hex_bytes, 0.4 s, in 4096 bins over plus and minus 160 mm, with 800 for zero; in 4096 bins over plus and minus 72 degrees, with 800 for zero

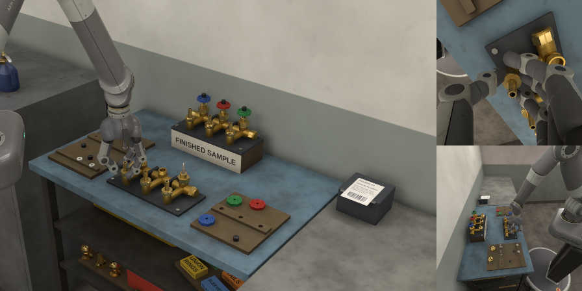R -255 859 1435, 0 100 1, 92 -1 40, 20, tips 0 -18 175, 30 0 172, 0 25 179, -30 8 175. Base. Camera 917, 1 48 88, 100 -2 0

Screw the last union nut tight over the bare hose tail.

80884280080A7F5CCEF7A8008008008008008008007D07E5800800800800800800
